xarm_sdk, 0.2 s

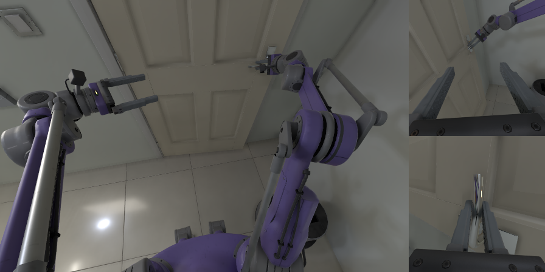R 700 -408 1014, 80 15 -58, 59 -4 80, 16. L 432 79 1199, 37 -91 -20, -93 -35 -10, 80. Camera 26 -13 1555, 51 -10 -85, -19 -98 0
right.set_servo_cartesian([700.4, -408.4, 1014.2, 125.8, -7.0, 95.8])
right.set_gripper_position(169)
left.set_servo_cartesian([431.9, 79.4, 1199.2, -153.2, -76.8, -95.4])
left.set_gripper_position(850)

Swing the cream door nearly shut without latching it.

right.set_servo_cartesian([712.3, -409.9, 1014.2, 125.7, -7.5, 96.3])
right.set_gripper_position(1)
left.set_servo_cartesian([431.8, 79.2, 1199.2, -153.2, -76.8, -95.5])
